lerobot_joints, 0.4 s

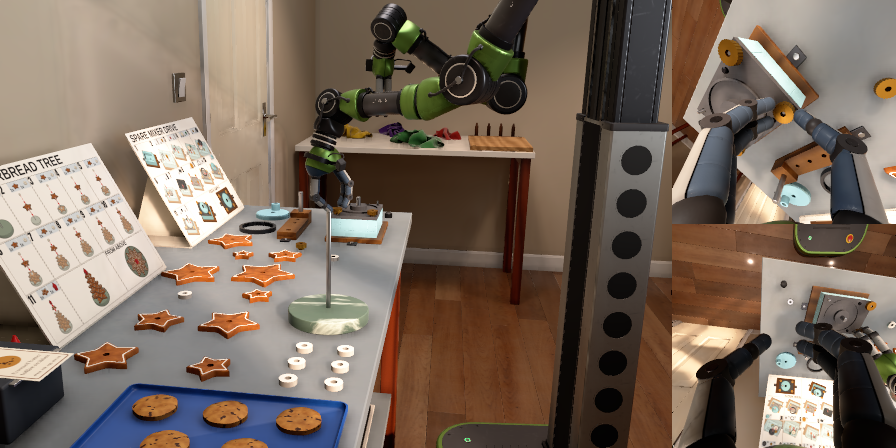R joints 0 -3 129 -44 -112 -118, 412 -295 1150, 3 -1 -100, -11 99 -1, 27, tips 0 -23 145, 12 21 146, -12 21 146. L joints -32 23 61 -21 -75 -111, 521 -55 940, -26 -17 -95, 80 52 -31, 21, tips 0 20 146, 12 -18 147, -12 -18 146. Torso joints 836. Base. Camera 445 1555 1302, 4 -97 -25, -100 -5 1
{"right_j1.pos": 0.1, "right_j2.pos": -3.2, "right_j3.pos": 129.4, "right_j4.pos": -44.3, "right_j5.pos": -111.8, "right_j6.pos": -118.2, "right_grip.pos": 21, "right_thumb_x.pos": 0.0, "right_thumb_y.pos": -22.7, "right_thumb_z.pos": 145.3, "right_index_x.pos": 11.5, "right_index_y.pos": 21.0, "right_index_z.pos": 146.3, "right_middle_x.pos": -11.5, "right_middle_y.pos": 21.0, "right_middle_z.pos": 146.5, "left_j1.pos": -31.9, "left_j2.pos": 23.0, "left_j3.pos": 61.1, "left_j4.pos": -20.6, "left_j5.pos": -75.2, "left_j6.pos": -111.4, "left_grip.pos": 16, "left_thumb_x.pos": 0.0, "left_thumb_y.pos": 19.6, "left_thumb_z.pos": 145.8, "left_index_x.pos": 11.5, "left_index_y.pos": -18.1, "left_index_z.pos": 146.7, "left_middle_x.pos": -11.5, "left_middle_y.pos": -18.2, "left_middle_z.pos": 146.4, "t1.pos": 836.2, "forward.pos": 0.0, "left.pos": 0.0, "turn_left.pos": 0.0}

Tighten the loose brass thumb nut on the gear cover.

{"right_j1.pos": 0.1, "right_j2.pos": -3.2, "right_j3.pos": 129.4, "right_j4.pos": -44.3, "right_j5.pos": -111.8, "right_j6.pos": -118.2, "right_grip.pos": 21, "right_thumb_x.pos": 0.0, "right_thumb_y.pos": -22.9, "right_thumb_z.pos": 145.4, "right_index_x.pos": 11.5, "right_index_y.pos": 21.1, "right_index_z.pos": 146.2, "right_middle_x.pos": -11.5, "right_middle_y.pos": 20.6, "right_middle_z.pos": 146.2, "left_j1.pos": -32.1, "left_j2.pos": 21.7, "left_j3.pos": 63.1, "left_j4.pos": -17.7, "left_j5.pos": -98.8, "left_j6.pos": -51.5, "left_grip.pos": 16, "left_thumb_x.pos": 0.0, "left_thumb_y.pos": 19.6, "left_thumb_z.pos": 145.9, "left_index_x.pos": 11.5, "left_index_y.pos": -17.9, "left_index_z.pos": 146.8, "left_middle_x.pos": -11.5, "left_middle_y.pos": -18.7, "left_middle_z.pos": 146.2, "t1.pos": 836.1, "forward.pos": -0.1, "left.pos": 0.0, "turn_left.pos": 0.0}
